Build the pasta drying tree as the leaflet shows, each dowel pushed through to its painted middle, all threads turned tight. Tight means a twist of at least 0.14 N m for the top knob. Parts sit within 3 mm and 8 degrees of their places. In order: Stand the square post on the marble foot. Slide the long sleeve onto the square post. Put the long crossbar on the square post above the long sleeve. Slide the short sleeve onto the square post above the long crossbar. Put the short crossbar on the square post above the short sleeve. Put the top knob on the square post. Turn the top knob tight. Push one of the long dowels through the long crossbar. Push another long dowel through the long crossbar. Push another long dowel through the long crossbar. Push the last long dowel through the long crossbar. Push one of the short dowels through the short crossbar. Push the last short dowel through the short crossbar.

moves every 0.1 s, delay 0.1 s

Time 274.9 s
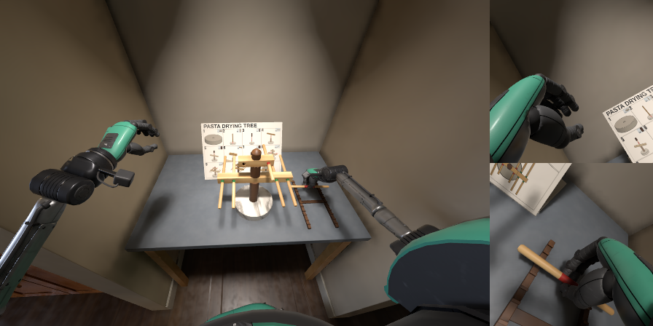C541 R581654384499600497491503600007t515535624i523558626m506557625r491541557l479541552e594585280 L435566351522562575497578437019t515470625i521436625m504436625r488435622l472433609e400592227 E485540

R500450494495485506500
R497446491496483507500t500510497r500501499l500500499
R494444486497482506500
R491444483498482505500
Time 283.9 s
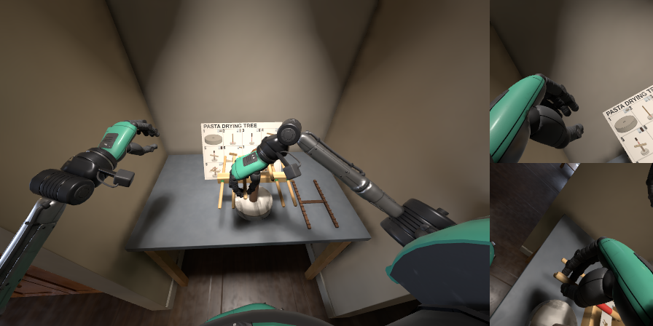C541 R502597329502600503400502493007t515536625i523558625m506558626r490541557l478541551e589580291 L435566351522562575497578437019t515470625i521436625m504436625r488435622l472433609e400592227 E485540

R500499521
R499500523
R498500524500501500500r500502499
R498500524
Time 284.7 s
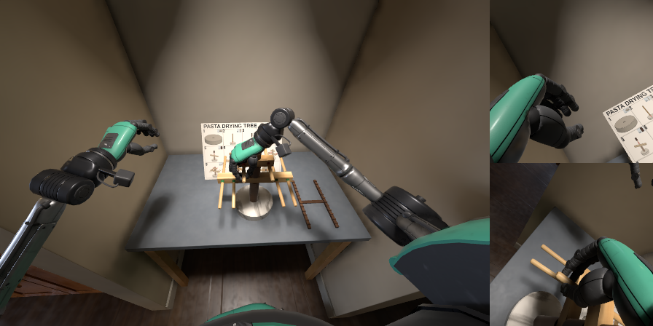C542 R501597345502600502400502495007t515536625i523558625m506557626r490543556l478541551e582578297 L435566351522562575497578437019t515470625i521436625m504436625r488435622l472433609e400592227 E485540

R500500500
R500499500
hold
Rt500506498i500497499m500497498
Rt499500500i500499500m500499500
Rt500499500i500501500m500501500
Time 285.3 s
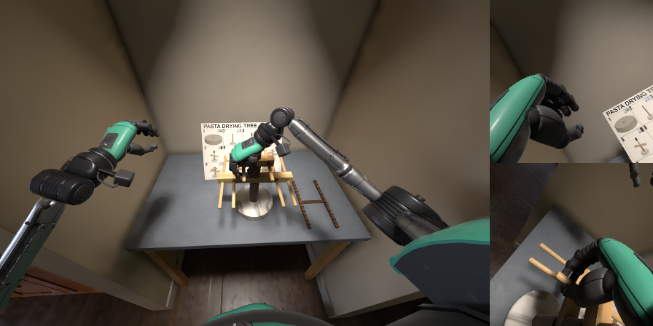C542 R501597345502600503400502495008t515535625i524558625m506558626r490543556l478541551e582578297 L435566351522562575497578437019t515470625i521436625m504436625r488435622l472433609e400592227 E485540

Rt500499500i500502500m500502500
Rt500499500i500503500m500503500
Rt500498500i500503500m500503500
Rt500496500i500504500m500505500r500498504l500500502
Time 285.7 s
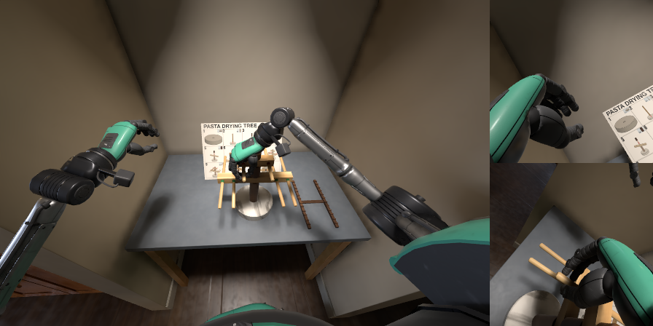C542 R501597345502600503400502495012t514533625i524561626m506560626r490543556l478541551e582578298 L435566351522562575497578437019t515470625i521436625m504436625r488435622l472433609e400592227 E485540

Ri500502500r500499504l500499503
Rm500502500r500498507l501498506
Rl500499504
R500496500r500500503l500500502
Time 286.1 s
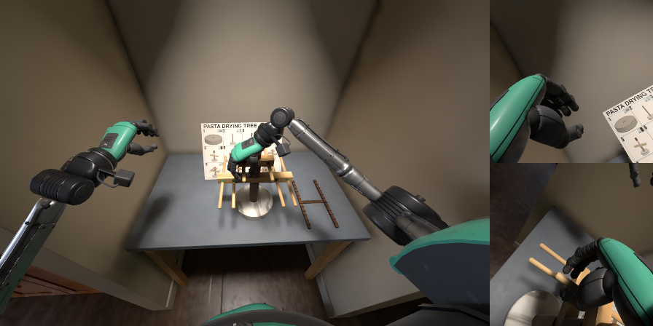C542 R501597345502600503400502495019t514530625i524564626m506564626r490541562l479540556e582578298 L435566351522562575497578437019t515470625i521436625m504436625r488435622l472433609e400592227 E485540

R500490500t501500500r500500502l500500502
R500485499r500500502
R500483499
R500486499r500500501l500500501
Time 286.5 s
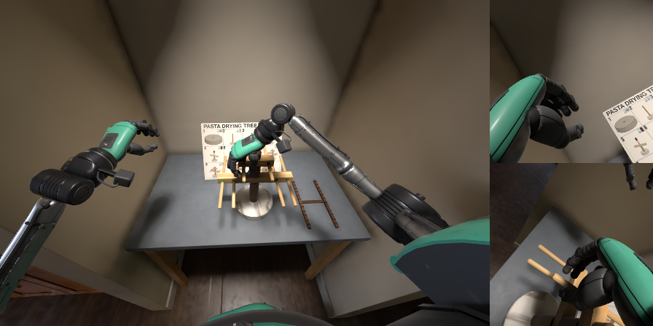C542 R501593345502600503400502494019t515529625i524564626m506564626r490541565l478540558e582576299 L435566351522562575497578437019t515470625i521436625m504436625r488435622l472433609e400592227 E485540

R499492500
hold
R500500500l501500501
hold
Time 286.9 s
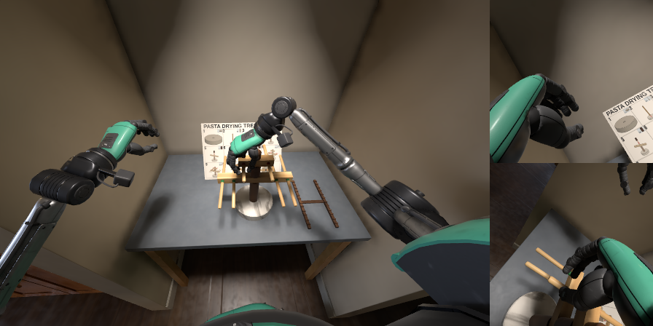C542 R501590345502600503400502495019t515529625i524564626m506564626r490541566l479540559e581576300 L435566351522562575497578437019t515470625i521436625m504436625r488435622l472433609e400592227 E485540

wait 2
R506494497t500496500i500505500m500504500
R513487493t500490500i500510500m500510500
R522478488t500486500i500515500m500514500
R529472484501499500500
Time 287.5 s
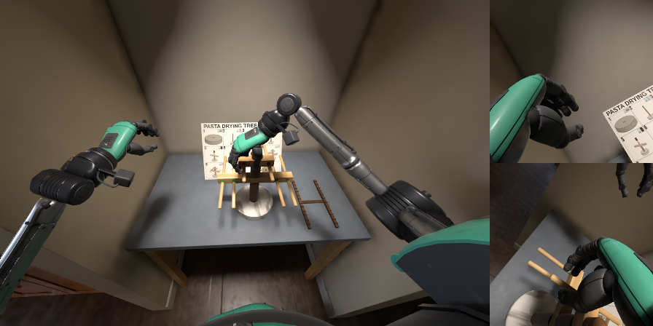C542 R505586343502600503400502495038t515521625i524573626m506574626r490541566l479540559e585575298 L435566351522562575497578437019t515470625i521436625m504436625r488435622l472433609e400592226 E485540

R535467482502499500500
R538465480502499500500
R539465479
R540466480
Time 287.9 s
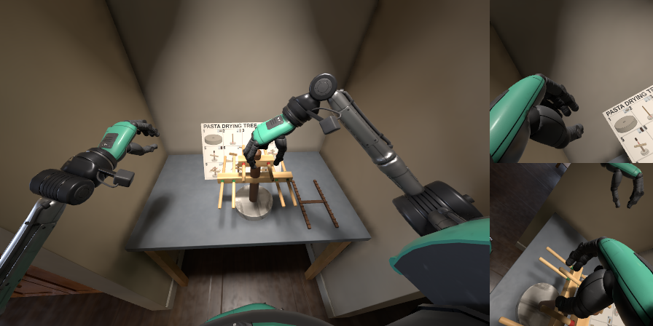C541 R520572335502600506400502494049t515515625i524579626m506579626r490541566l479540559e597569294 L435566351522562575497578437019t515470625i521436625m504436625r488435622l472433609e400592227 E485540

R538470482
R535474484498500499500e521489486
R528482487497500500500
R520488490497501500500e513490490
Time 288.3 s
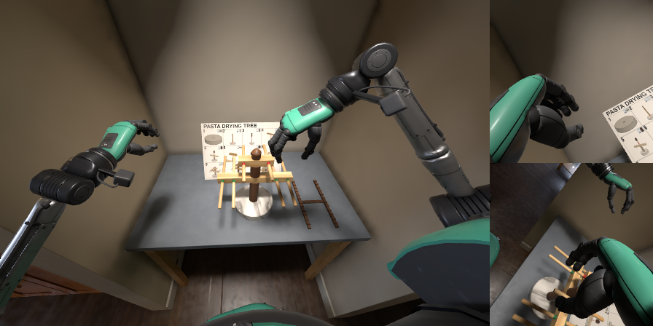C541 R533562328502600505400502494049t515515625i524580626m506579626r490541566l479540559e605564288 L435566351522562575497578437019t515470625i521436625m504436625r488435622l472433609e400592227 E485540

R510494495e509491494
Re504494498
hold
R500500500499500500500
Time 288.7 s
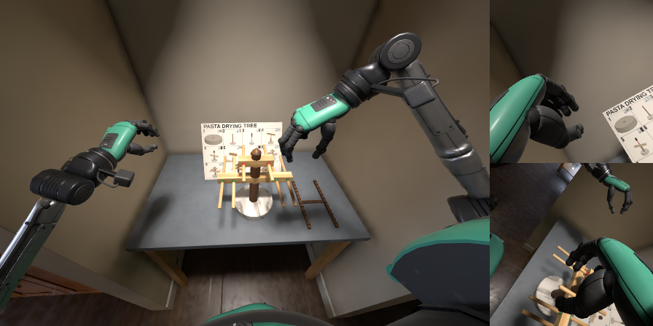C541 R536561327502600503400502494049t515515625i524580626m506579626r490541566l479540559e608562286 L435566351522562575497578437019t515470625i521436625m504436625r488435622l472433609e400592227 E485540

hold
hold
hold
hold
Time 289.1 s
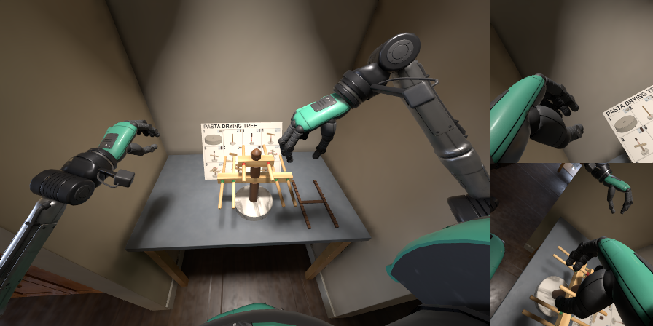C541 R536561327502600502400502495049t515515625i524580626m506579626r490541566l479540559e608562286 L435566351522562575497578437019t515470625i521436625m504436625r488435622l472433609e400592227 E485540

hold
hold
hold
hold
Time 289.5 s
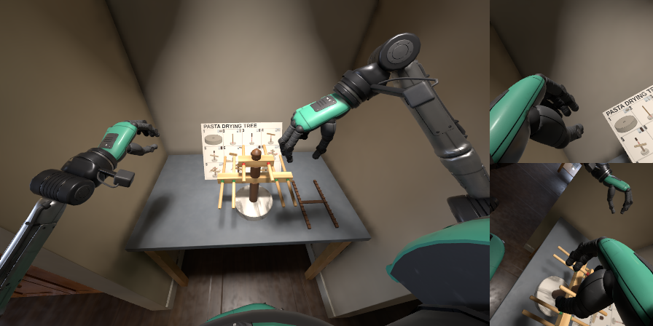C541 R536561327502600502400502495049t515515625i524580626m506579626r490541566l479540559e608562286 L435566351522562575497578437019t515470625i521436625m504436625r488435622l472433609e400592227 E485540

hold
hold
hold
hold
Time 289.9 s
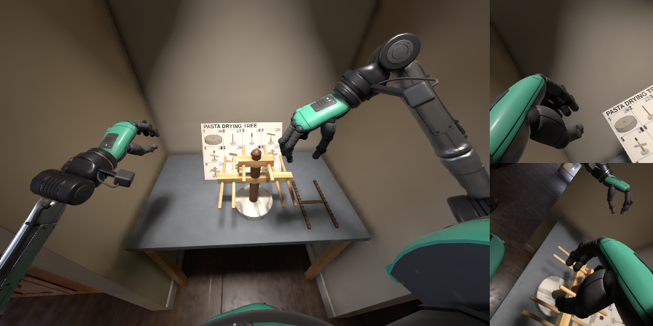C541 R536561327502600502400502494049t515515625i524580626m506579626r490541566l479540559e608562286 L435566351522562575497578437019t515470625i521436625m504436625r488435622l472433609e400592227 E485540

done
